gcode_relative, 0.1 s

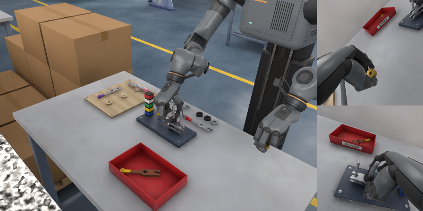R 606 -9 54, -4 33 -94, 100 -7 -7, 11, tips 17 27 108, 25 64 110, 6 45 63, -14 43 57. L 475 279 76, 1 0 -100, -100 4 -1, 21, tips 17 -27 123, 25 -65 125, 6 -64 124, -14 -42 56. Base. Camera 1130 561 619, -53 -65 -55, -78 62 2

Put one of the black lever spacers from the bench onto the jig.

T1 G91 G1 X0.1 Y0.0 Z-1.6 A0.0 B0.0 C0.5 S8.5
T1 M100 (thumb) -1.3 -1.2 0.2
T1 M100 (index) 0.0 3.0 1.0
T2 G91 G1 X0.0 Y0.0 Z0.0 A0.0 B0.0 C0.0 S6.4
